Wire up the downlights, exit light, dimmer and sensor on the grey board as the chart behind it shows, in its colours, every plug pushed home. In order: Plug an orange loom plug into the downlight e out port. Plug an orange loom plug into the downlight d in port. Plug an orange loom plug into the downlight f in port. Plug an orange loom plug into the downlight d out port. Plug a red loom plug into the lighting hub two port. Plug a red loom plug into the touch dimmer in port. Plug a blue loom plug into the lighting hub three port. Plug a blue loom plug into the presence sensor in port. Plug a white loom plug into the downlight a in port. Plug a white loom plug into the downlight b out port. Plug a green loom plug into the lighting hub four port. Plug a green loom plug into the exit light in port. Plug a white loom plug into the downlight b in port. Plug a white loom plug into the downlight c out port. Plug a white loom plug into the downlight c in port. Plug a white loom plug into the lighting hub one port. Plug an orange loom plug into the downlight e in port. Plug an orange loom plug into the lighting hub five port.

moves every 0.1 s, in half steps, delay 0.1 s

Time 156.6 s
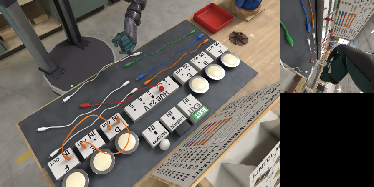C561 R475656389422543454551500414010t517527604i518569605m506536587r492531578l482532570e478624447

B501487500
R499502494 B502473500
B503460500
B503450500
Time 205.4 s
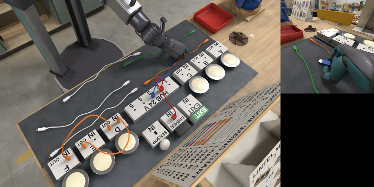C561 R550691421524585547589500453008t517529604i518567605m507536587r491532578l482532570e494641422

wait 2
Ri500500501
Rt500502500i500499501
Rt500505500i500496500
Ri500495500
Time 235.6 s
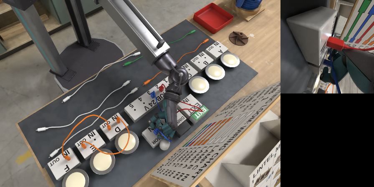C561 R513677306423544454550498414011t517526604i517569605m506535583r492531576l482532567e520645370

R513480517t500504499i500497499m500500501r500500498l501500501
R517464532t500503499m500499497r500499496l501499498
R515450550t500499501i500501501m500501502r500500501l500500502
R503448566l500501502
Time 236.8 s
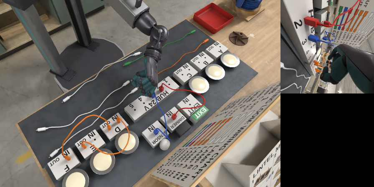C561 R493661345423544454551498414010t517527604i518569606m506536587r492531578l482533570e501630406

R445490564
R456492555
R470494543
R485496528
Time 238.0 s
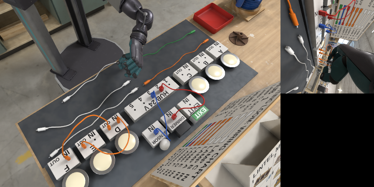C561 R481658362423544454550498414010t517527604i518569606m506536587r492531578l482533570e488626425

B511540500
B513549500
B515556500
B517561500
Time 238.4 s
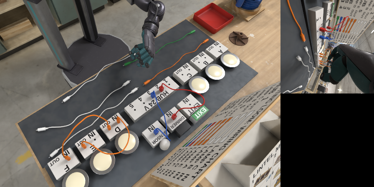C561 R495658377423544454550498413010t517527604i518569606m506536587r492531578l482533570e499626437

B517562501
B517564501
B517562500
B516557500
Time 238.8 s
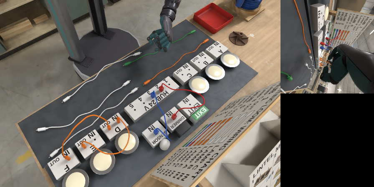C561 R515658398423544454550498414010t517527604i518569606m506536587r492531578l482533570e519626457

B514550500
B512542500
B509534500
B506523500
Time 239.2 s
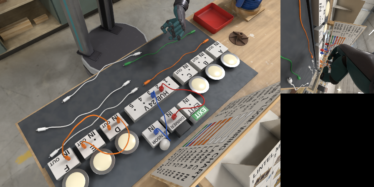C561 R530658413423544454550498414010t517527604i518569606m506536587r492531578l482533570e534626474

B503511500
hold
hold
hold
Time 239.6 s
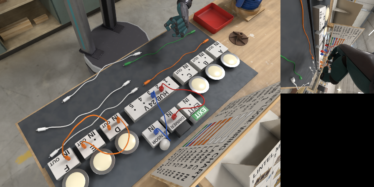C561 R532658416423544454550498414010t517527604i518569606m506536587r492531578l482533570e539626478

hold
hold
hold
R494502498504500493500t500501500i500498500
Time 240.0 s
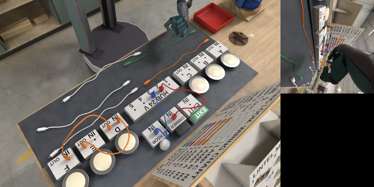C561 R533658416423544454550498414010t517527604i518569606m506536587r492531578l482533570e539626479

R486502496509500487500t500503499i500497498m500500499r500500499l501500500
R480502494511500479500t500501500i500498500m500500501
R473502494516502472500m500500501l500500501
R468502494518502469500l500500501
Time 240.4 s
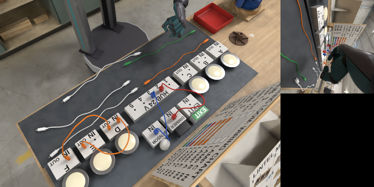C561 R530659416427553457550498413008t517529604i518567605m506536586r492531578l482533570e534623477

R468502494519500467500
R469502492519500467500
R472502492518502469500
R474502488519502467500
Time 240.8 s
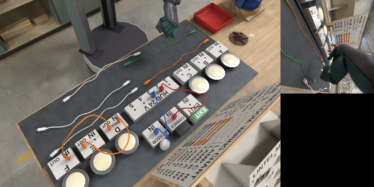C561 R524660415442574466549498413008t517528604i518567606m506536587r492531578l482532570e522616474

R476502482519500467500
R475502479519500467500
R475502479518502469500
R473502483519502467500i500500499
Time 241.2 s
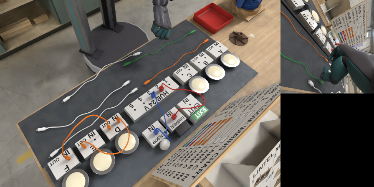C561 R518662412465591480548499412008t517528604i518567606m506536587r492531578l482532570e509611467

R473504487519502467500
R469504492519502467500
R467504496519500467500
R465504499519500467500
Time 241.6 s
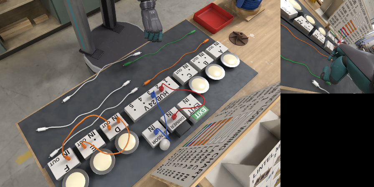C561 R512663410488599493546499411008t517528604i518567605m506536587r492531578l482532570e496609460

R465506503519502467500
R467506507519502467500
R468506506519502467500
R469506499520502468500
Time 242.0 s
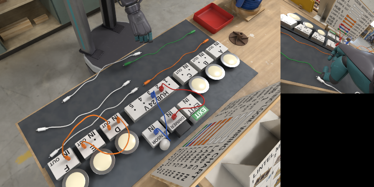C561 R506664412513599506546500411008t517528604i518567605m506536587r492531578l482532570e481610456

R470512495520500468500
R465528492518500469500
R462548492518502469500
R464560493515502476500
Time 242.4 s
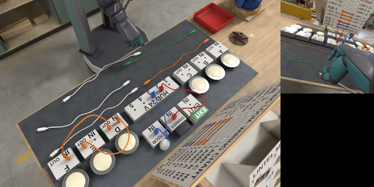C561 R500667412534592518546501411008t517528604i518567605m506536587r492531578l482532570e466616450

R470566495510502485500
R478554498503502492500
R483538501500504496500
R492520502499502497500
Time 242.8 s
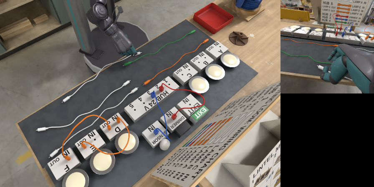C561 R493680411547585524544501410008t517528604i518567605m506536587r492531578l482532570e456630446

R500508500
hold
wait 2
R500500500
hold
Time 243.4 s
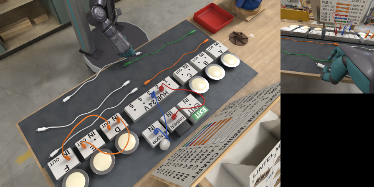C561 R492682411548585523544500410008t517528604i518567605m506536587r492531578l482532570e455633446

R502500501
hold
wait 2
R508510503500504500500
R516520505500506500500
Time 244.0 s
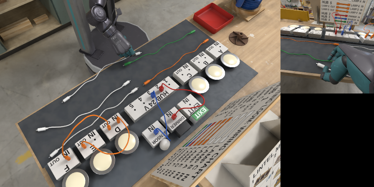C561 R492682411548585523543500410008t517528604i518567605m506536587r492531578l482532570e455633446

R522528507500508500500
R522530507500508500500
R514528504
R507522500
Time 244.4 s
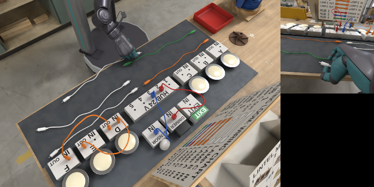C561 R496687412549585521539500408008t517528604i518567605m506536587r492531578l482532570e458637449

R504516500
R503510502
hold
hold
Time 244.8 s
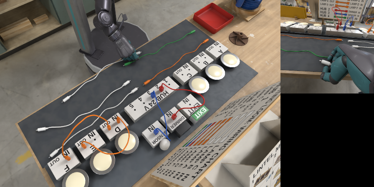C561 R497691413549585521538500408008t517528604i518567605m506536587r492531578l482532570e459640449

hold
Rt500503500i500497500
Rt500505500i500496500
Ri500496500
Ri501495500
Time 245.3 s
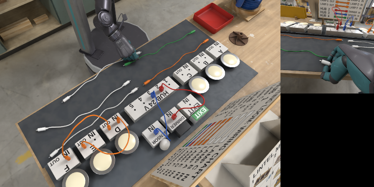C561 R497691413549585521538500408006t517530604i518565605m506536587r492531578l482532570e459640449

Rt500502500i501495499
Rt500502500i501495499
Rt500503500i501495499
Rt501504498i501494497m500499498r500500499l501500499
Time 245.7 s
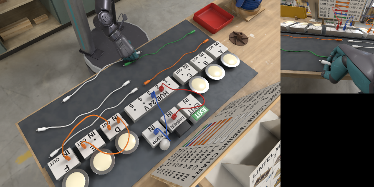C561 R497691413549585521538500408000t518534604i519559604m506536587r492531578l482532570e459640449

Rt501512493i502488492m500498496r500499496l501499497
Rt502516491i503485489m500498496l502499496
Rt501512494i502489493m500498496r500499496l502499496
Rt500509495i500492496m500498496r500499496l502500496
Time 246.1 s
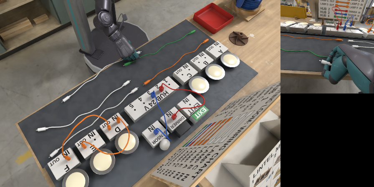C561 R497691413549585521538500408000t518535604i521556603m506535584r492531575l482531567e459640449

Rt501509495m500498496r500499496l501499496
Rt501511493i502491494m500499496r500499496l501499496
Rt501513492i502488493m500499496r500499496l500499496
Rt501515490i503487491m500499496r500499496
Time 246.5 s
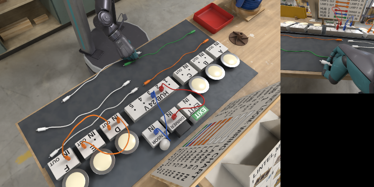C561 R497691413549585521538500408000t518536605i519556603m507533579r492529571l484530562e459640449

Rt502516489i503485489m500499496r500499496l500500498
Rt502518488i502484488m500499496r500499496l501501498
Rt502519487m500500497r500500496
Rm500500497l500501499
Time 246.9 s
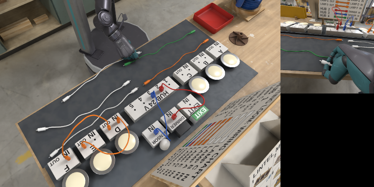C561 R497691413549585521538500408000t518536605i519556603m507531574r492528567l483530558e459640449

Ri503484488m500501498
Rm500501498r499500498l501499504
hold
Rl501499504
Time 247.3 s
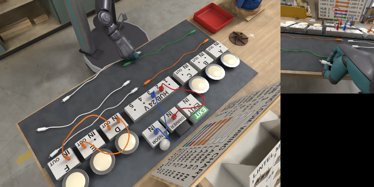C561 R497691413549585521538500408000t518536605i520556603m507532571r492528565l483531557e459640449

Rl501500504
Rl501500504
Rl502500504
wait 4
R501498498
R501494498
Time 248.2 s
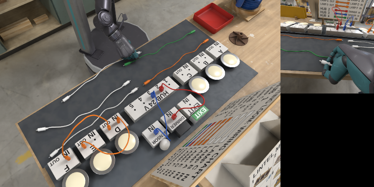C561 R497691413549585521538500408000t517536605i520556603m507532570r492528567l483529560e459640449

R503488499
R503482499
R503474499498498503500
R506464502494496506500
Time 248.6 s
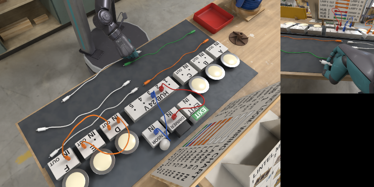C561 R497688412549585521538500408000t517536605i520556603m507532570r492528567l483529560e459638449

R515452507487494509500
R526444512482490513500
R548452518478488517500
R566466523475486520500
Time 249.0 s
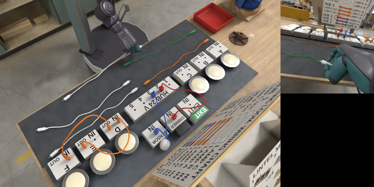C561 R499679414542589516543495410000t517536605i520556603m507532570r492528567l483529560e463629453

R582478517474486519500
R589486505474486519500
R593490500474486519500
R596490502474484519500
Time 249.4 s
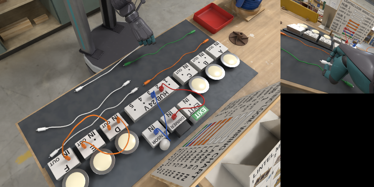C561 R515674416528596502553486417000t517536605i520556603m507532570r492528567l483529560e479623460

R600490511474484519500
R600490519473486521500
R598490525474486519500
R597490531474484519500
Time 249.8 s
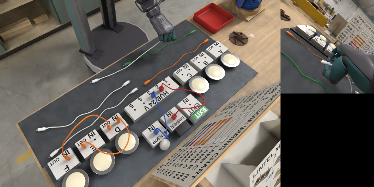C561 R535671418513598485565480427000t517536605i520556603m507532570r492528567l483529560e498621465

R596490540474484519500
R591490546474486519500
R585492552474486519500
R577492554474484519500
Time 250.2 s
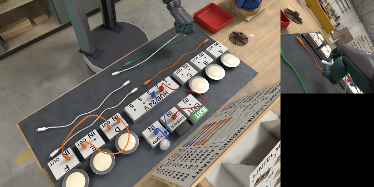C561 R555669425501594467576477439000t517536605i520556603m507532570r492528567l483529560e517621475

R570492554474484519500
R558492551475484520500
R545494538475484520500
R538494519474486519500
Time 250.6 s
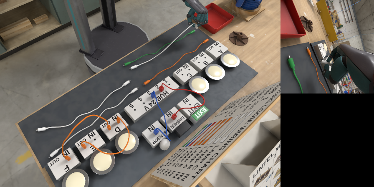C561 R569667436492585448585479452000t517536605i520556603m507532570r492528567l483529560e530621488

R545494486474486519500
R557494458475484520500
R564494444475484520500
R567494440474486519500
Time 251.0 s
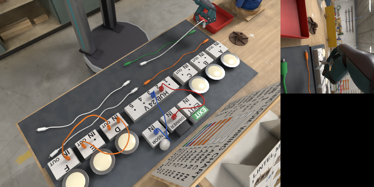C561 R579665434487572432593484466000t517536605i520556603m507532570r492528567l483529560e540623489

R564500441474486519500
R560508443476486518500
R550522451480488516500
R539534461485492512500
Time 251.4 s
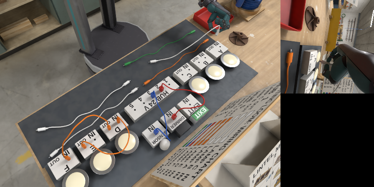C561 R593664421486557419597493478000t517536605i520556603m507532570r492528567l483529560e553628480

R523532475490496508500
R514522483
R505512492499500502500
hold
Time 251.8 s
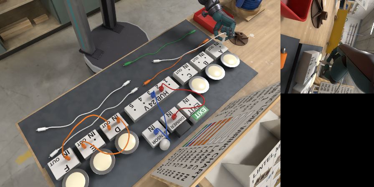C561 R599670415485549414598498482000t517536605i520556603m507532570r492528567l483529560e560635475

R501502498
hold
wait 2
R499504502
R498508503
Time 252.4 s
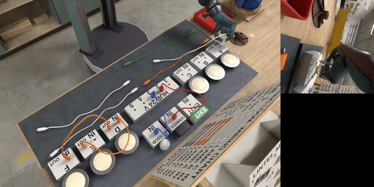C561 R599671414485549414598498482000t517536605i520556603m507532570r492528567l483529560e560635475

R501510503498500499500
R501508503
R500506500
R500506500
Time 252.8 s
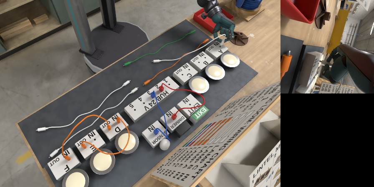C561 R599672415485548414598498482000t517536605i520556603m507532570r492528567l483529560e560637476

R501506498
R501508498
R500508500
R500506500
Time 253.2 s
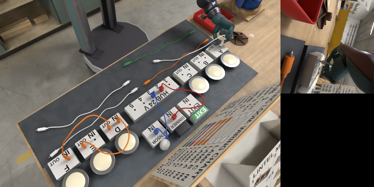C561 R599674415485548414598498482000t516536605i520556603m507532570r492528567l483529560e560638476

hold
R501504498
hold
hold
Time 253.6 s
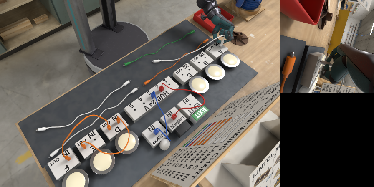C561 R599674415485548414598498482000t516536605i520556603m507532570r492528567l483529560e560639476

hold
R499504497t502508495i501494497m500503515r499503509l499503509
R499510497t503516490i502488492m500502511r499502506l500502506
R499512497t504522484i504483486m500501504r500501499l500501501
R500512496m500499496r500499496l502500496
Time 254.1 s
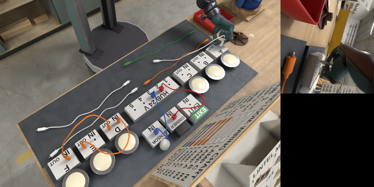C561 R599675415485548414598497482000t516536605i520556603m507534581r491530574l482531566e560640476

R500512496r500499496
R500514496t505521485m500499496r500499496l501500496
R500514496m500499496r500499496
R500512496
